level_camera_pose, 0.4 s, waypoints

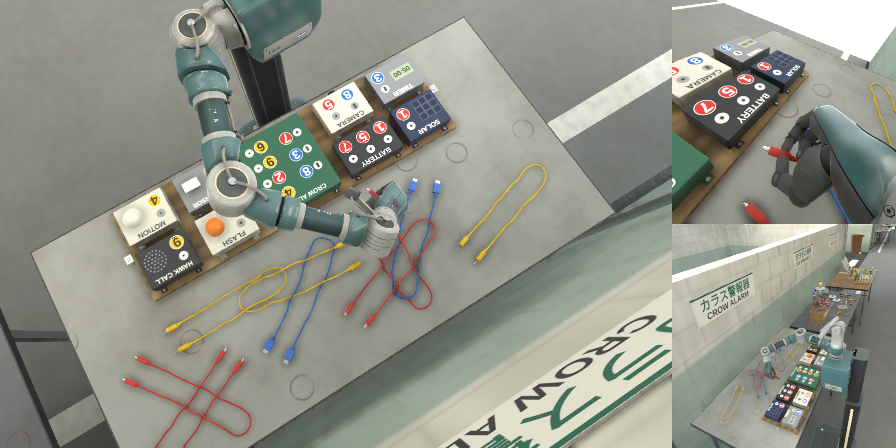R 103 1126 349, -29 90 31, 73 0 69, 0, tips 18 35 106, 19 56 108, 6 44 64, -10 41 57, -21 40 52. Base. Camera 1187, 0 97 24, 100 0 0
R526782337471590531573500569000t500500500i500500500m500500500r500500500l500500500 B500500500

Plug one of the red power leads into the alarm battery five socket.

R525764347487599506546501589000t501510495i502489494m500501499r499501499l500502499
